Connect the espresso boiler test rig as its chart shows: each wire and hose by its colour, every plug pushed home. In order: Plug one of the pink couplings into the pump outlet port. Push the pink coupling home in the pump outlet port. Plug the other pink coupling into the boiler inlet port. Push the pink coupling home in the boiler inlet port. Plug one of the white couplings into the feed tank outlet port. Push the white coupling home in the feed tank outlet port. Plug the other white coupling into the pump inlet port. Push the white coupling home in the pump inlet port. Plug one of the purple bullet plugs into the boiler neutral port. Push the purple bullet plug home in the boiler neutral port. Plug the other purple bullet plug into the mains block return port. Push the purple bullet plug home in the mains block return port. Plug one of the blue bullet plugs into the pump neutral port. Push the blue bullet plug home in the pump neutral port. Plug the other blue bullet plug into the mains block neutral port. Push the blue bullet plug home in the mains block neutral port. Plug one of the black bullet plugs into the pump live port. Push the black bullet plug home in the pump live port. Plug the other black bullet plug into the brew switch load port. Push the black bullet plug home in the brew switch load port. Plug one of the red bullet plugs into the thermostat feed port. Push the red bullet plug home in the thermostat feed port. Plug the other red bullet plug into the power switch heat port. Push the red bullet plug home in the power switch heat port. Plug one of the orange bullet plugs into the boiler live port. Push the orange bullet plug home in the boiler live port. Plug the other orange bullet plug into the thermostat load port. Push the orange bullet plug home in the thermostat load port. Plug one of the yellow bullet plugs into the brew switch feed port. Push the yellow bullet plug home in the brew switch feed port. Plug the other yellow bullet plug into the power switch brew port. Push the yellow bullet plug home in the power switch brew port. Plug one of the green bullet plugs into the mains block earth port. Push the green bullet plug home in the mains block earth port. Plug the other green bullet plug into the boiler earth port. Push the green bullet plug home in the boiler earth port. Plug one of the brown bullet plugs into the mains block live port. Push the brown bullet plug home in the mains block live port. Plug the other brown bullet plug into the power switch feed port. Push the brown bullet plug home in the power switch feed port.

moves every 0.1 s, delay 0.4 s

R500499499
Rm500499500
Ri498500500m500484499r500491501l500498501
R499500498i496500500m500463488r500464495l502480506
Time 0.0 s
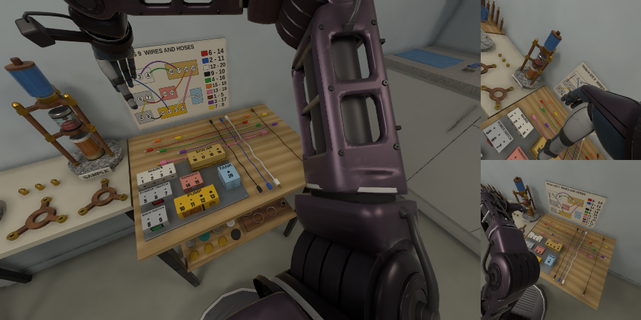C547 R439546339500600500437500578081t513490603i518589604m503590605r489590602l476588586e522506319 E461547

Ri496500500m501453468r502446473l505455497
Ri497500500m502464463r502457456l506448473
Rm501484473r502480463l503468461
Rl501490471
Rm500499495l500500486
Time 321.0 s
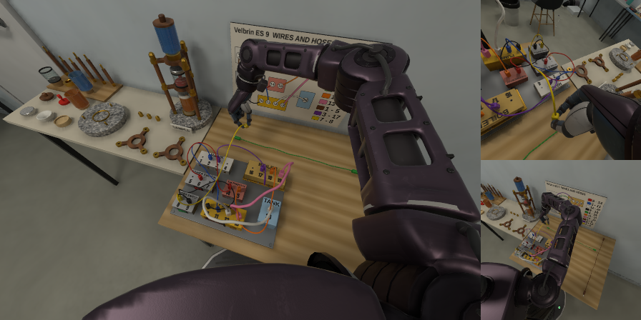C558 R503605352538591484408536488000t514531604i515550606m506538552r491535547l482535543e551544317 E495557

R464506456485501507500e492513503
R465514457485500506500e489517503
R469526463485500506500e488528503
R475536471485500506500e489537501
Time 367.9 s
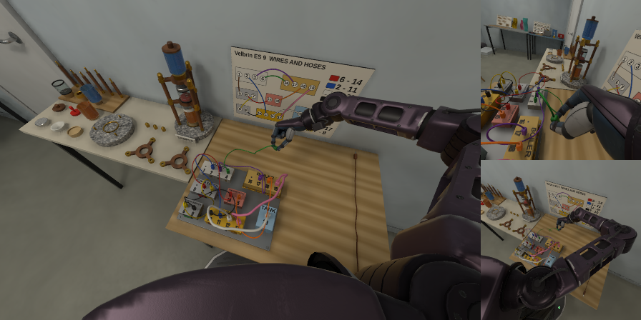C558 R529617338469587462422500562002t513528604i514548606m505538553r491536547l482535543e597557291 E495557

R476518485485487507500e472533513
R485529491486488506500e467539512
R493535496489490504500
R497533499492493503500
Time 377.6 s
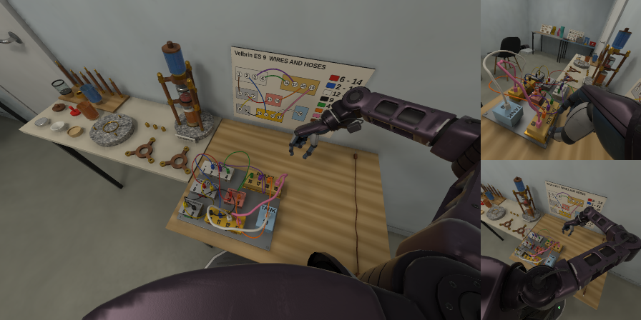C558 R548615327484588455405499531015t512520604i513559605m506536562r492534556l482533550e603559284 E495557

R524502444496500501500
R522506444495500501500
R520511444495500501500
R520517446495500501500
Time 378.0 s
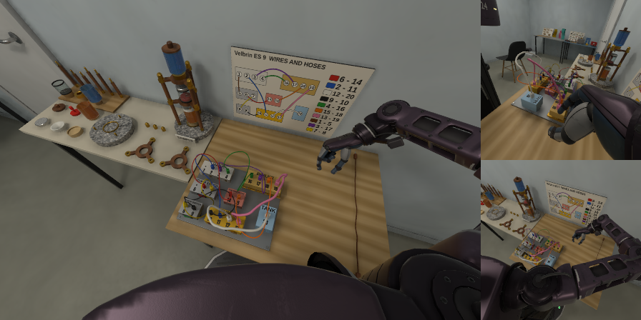C558 R563615315483585451405499531015t512520604i513559605m506536562r492534556l482533550e611558269 E495557

R519523448496500501500
R518529451496500501500
R517534454496500501500
R517539456496500501500
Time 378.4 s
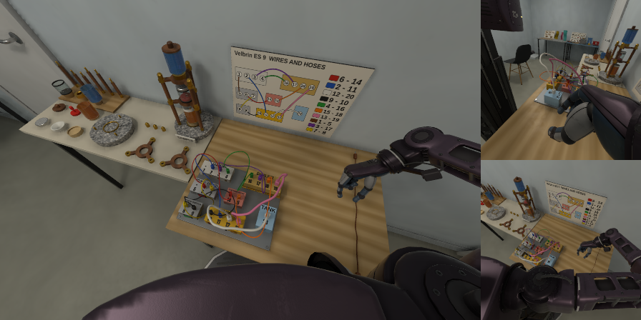C558 R574617292482582446405499531015t512520604i513559605m506536562r492534556l482533550e615554252 E495557

R515541459496499501500
R514540463496499500500
R512538467496500500500
R511533472497500500500
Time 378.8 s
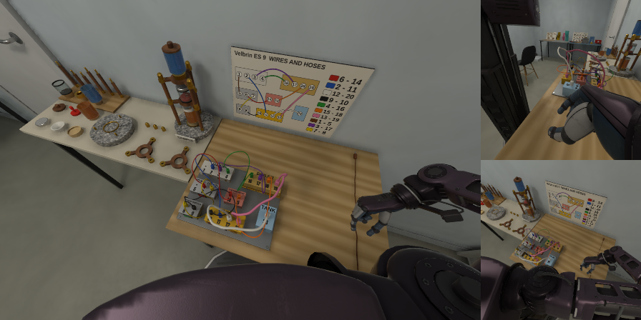C558 R582627272480579442405499532015t512520604i513559605m506536562r492534556l482533550e616551244 E495557

R509529476498500500500
R506525482
R503521489499500500500
R501515495
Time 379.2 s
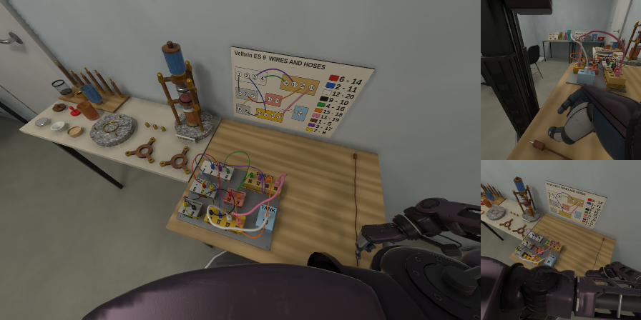C558 R587643257479575438405500532015t512520604i513559605m506536562r492534556l482533550e616554247 E495557

hold
hold
R499500500
hold
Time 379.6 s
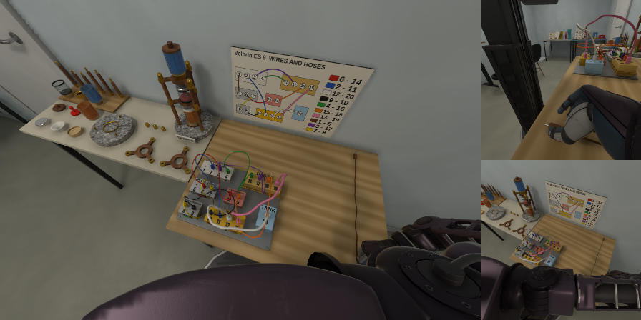C558 R590653249478574436405500532015t512520604i513559605m506536562r492534556l482533550e615560252 E495557

Ri500499500
R495504501
R492509501
R493513501
R496512500
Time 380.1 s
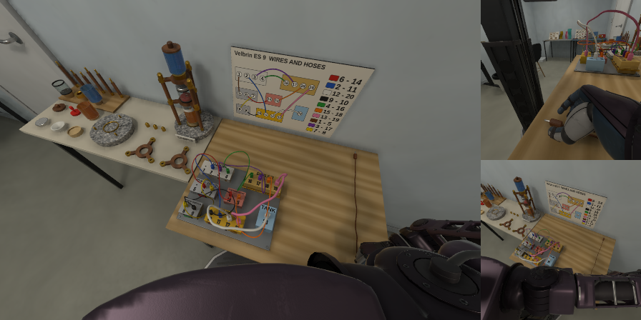C558 R591655249478574436405500532015t512520604i513559605m506536562r492534556l482533550e614562254 E495557

R498508500
hold
R499500500
hold
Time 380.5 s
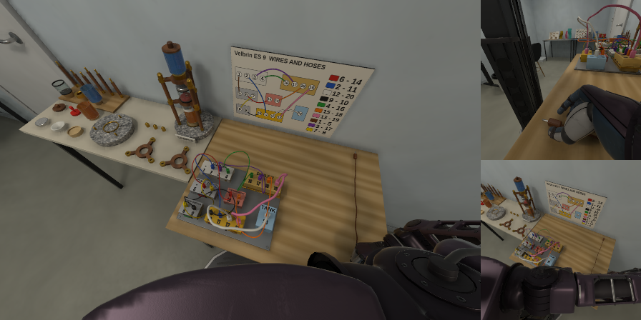C558 R589659249478573436405500532015t512520604i513558605m506536562r492534556l482533550e614565256 E495557

hold
hold
hold
R499499501
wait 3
Rt500505500i500495500
hold
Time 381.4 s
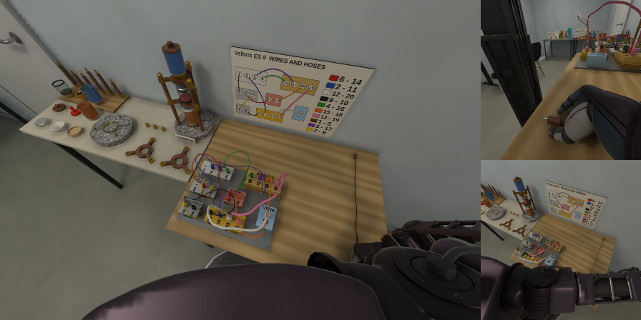C558 R589660249478574436405500532015t512520604i513558605m506536562r492534556l482533550e613566257 E495557

R500500500t500505500i500495500
Rt500504500i500495500
Rt500504500i500495500
Rt500504500i501495500
Rt500505500i501494500
Rt500502499i500497499
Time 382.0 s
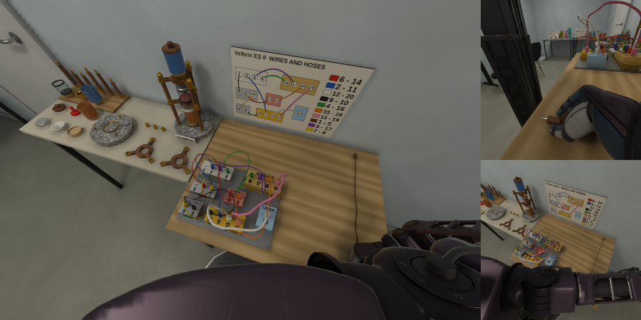C558 R589660249478574436405500532009t513524604i513554605m506536562r492534556l482533550e613566257 E495557

Rt501508497i501491496m500500499r500500498l500500499
Rt501514495i502487494m500500497l501500498
R499500500t502515494i503486494r500500497
Rm500500497l501501498e500503497
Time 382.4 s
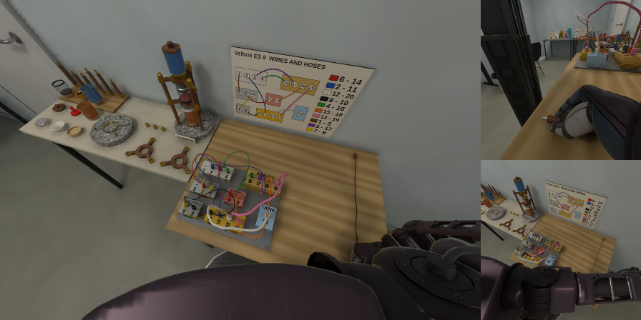C558 R589660249478574436405500532003t513527605i513549606m506536562r492534556l482533550e613566257 E495557

R499501501m500500497r500500498l501500498
Rt501514496r500500498l500500498
Rt502514496m500500497r500500498l500500498
hold
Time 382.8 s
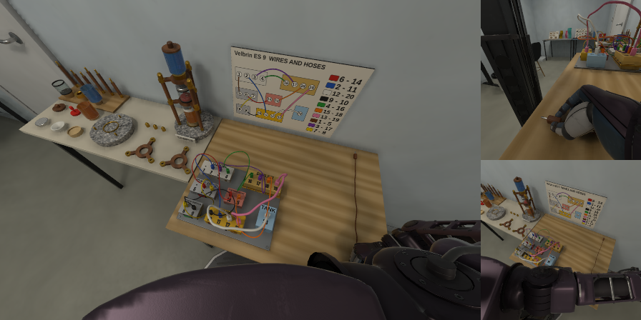C558 R589660249478574436405500532001t513528604i514548605m506537560r492534554l482533548e613567257 E495557

Rm500500497r500500498l500500498
hold
hold
R498491501m500501499r500501498l500501499
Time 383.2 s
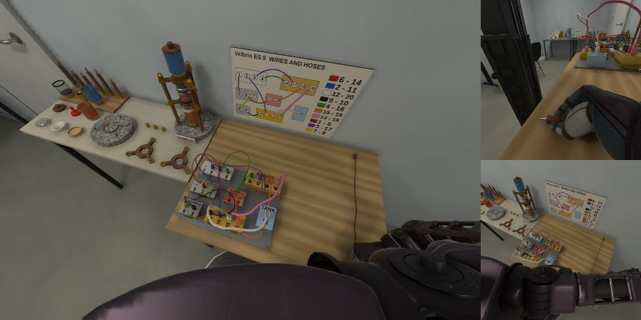C558 R589661250478573436405500532001t513529604i515548605m506537557r492534551l482533546e613567256 E495557

R498481503
R498470510503501499500
R497464516505501498500
R496457524508501497500t503514495m500500499r499501499l500501499
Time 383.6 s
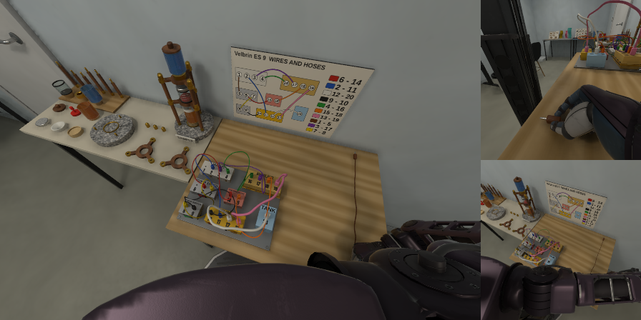C558 R589661250478573436405500532001t513529604i515548605m506537554r492534549l482533544e613567256 E495557

R495453529508502497500
R495449532509502497500
R495450534509502497500
R494452538510502497500
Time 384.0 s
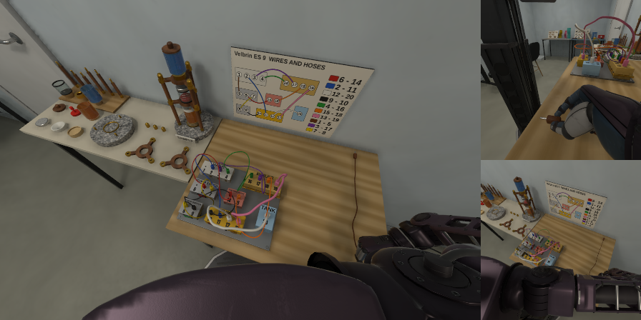C558 R588650254479577439405500532002t513529604i515548605m506538553r492535548l482534543e615559251 E495557

R494456541510502497500
R493462546510502497500
R493468550509502497500
R492478555509502497500t504514495r500501500
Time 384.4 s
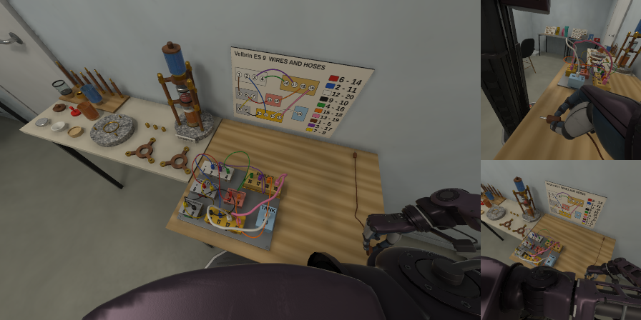C558 R587631267482585450406501534001t513529604i515548605m506537552r491535547l482535543e616546241 E495557

R491487557509501497500
R489494559510501496500
R488498559510502496500
R487499559511502496500
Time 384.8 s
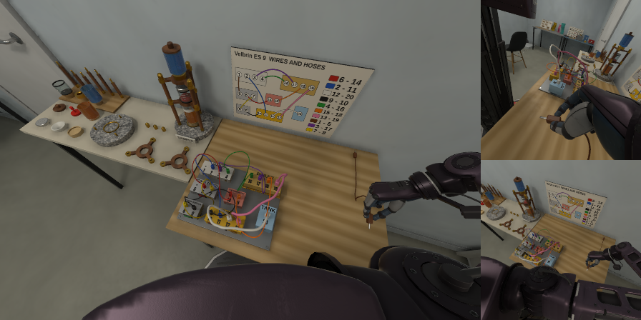C558 R585617285485591462407500537001t513529604i515548605m506537552r491535547l482535542e616544239 E495557

R485499558511502496500
R484499557510502495500
R482500557510502495500
R480500557510502495500e486515540
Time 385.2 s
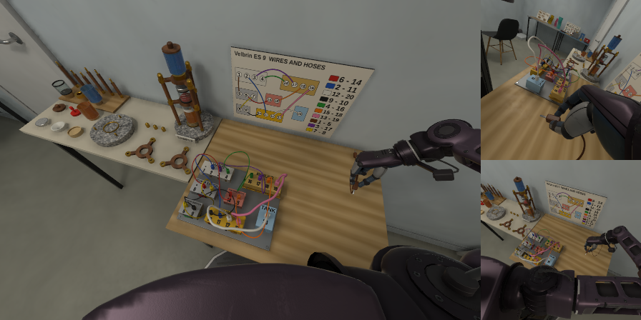C558 R582615304489595472407500538002t515529604i515548605m506537552r491536547l482535542e616550249 E495557

R478500556510502496500
R473499554511502495500
R467500551511502495500
R460500546511502495500
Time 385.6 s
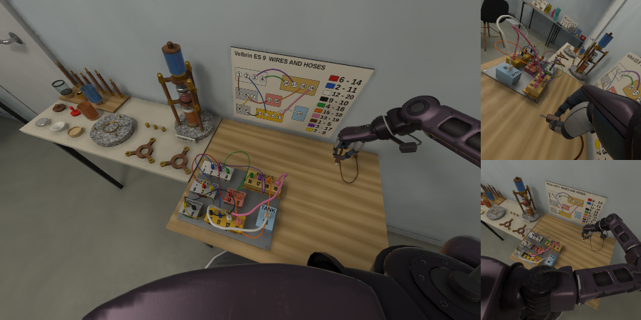C558 R575615330494599486409500540002t515529604i515548605m506537552r491536547l482535542e613558263 E495557

R456500541510502495500
R451500536510501495500
R448500531510501495500e475501531
R444500527510501495500
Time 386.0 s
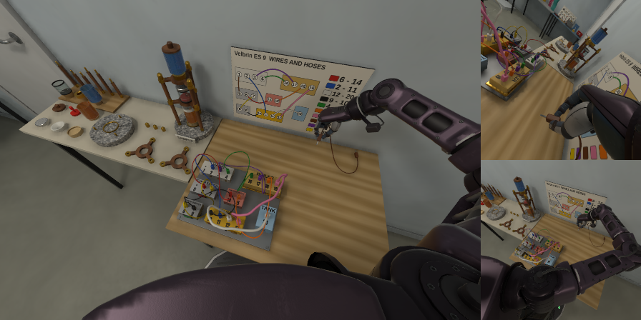C558 R565615350499600499410500543002t515529604i515548605m506537552r491536547l482535542e606563278 E495557

R443500523511502495500
R441501519511502495500
R441500516510502495500
R439500513510501495500
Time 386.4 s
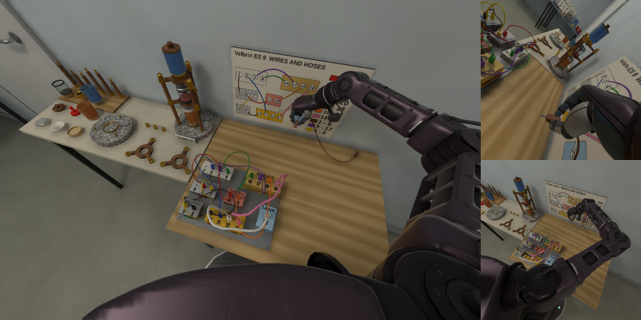C558 R547615364505599511410500544002t515529604i515548605m506537552r491536547l482535542e596565291 E495557

R438500511510501495500
R437501506510501495500
R437500501510502495500
R439500492510502494500
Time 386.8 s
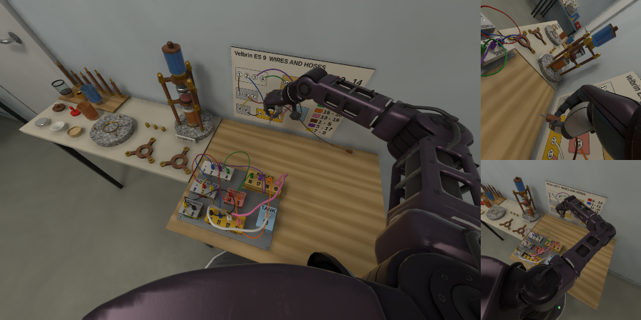C558 R528614372511597522411500547002t516529604i515548605m506537552r491536547l482535542e585566301 E495557

R441500483510502494500e463506512
R447501470510501495500t500514495
R453501460510501495500
R458501453509502495500
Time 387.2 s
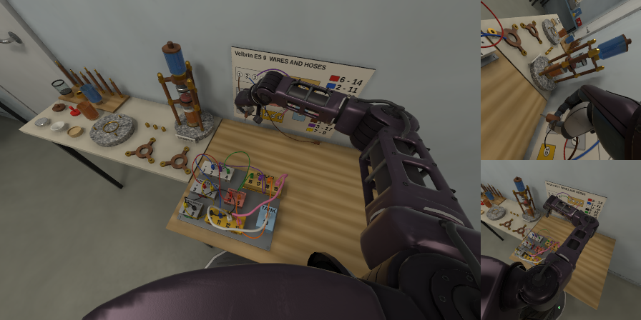C558 R502615375519592535413500549002t516529604i515548605m506537552r491536547l482535542e570568309 E495557

R461501452509502494500
R466504457508501495500
R470509462507501496500e469505502
R473512466506501496500e467494504
